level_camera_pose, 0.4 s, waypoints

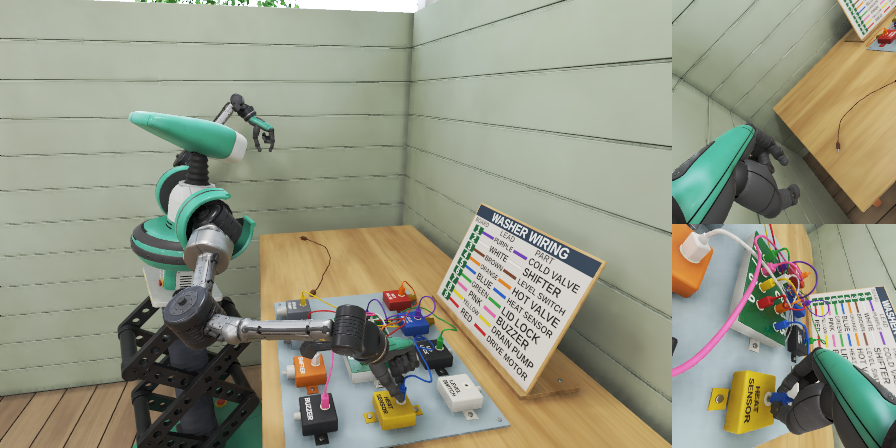R 122 533 599, 41 90 -15, 34 0 94, 2, tips 16 35 124, 16 58 125, 7 45 63, -10 43 56, -22 42 51. L -299 215 1647, 0 100 -1, -100 0 2, 16, tips 15 -25 124, 16 -68 125, 7 -43 74, -10 -40 65, -21 -39 60. Base. Camera 594, 0 32 95, 100 0 0
R531633400541590485534500594002t500500500i500500500m500500500r500500500l500500500 L425554662500600499400500502016t500500500i500500500m500500500r500500500l500500500 B500500500

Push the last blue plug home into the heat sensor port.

R531632400517598493534500594004t500498500i500501500l501499501 L426554661500600499400500502015t500499500
